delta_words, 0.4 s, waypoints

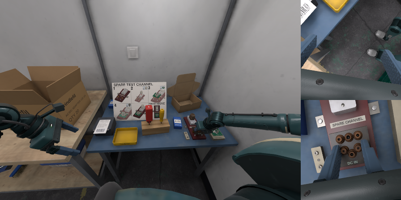R 326 555 425, -2 91 41, 100 0 5, 34. L -306 371 231, 38 89 24, 53 -1 -85, 110. Camera 1413, 0 59 81, 100 0 0

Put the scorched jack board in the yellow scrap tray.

R left 125 up 43 near 26 tipaway 0 close 34 L right 0
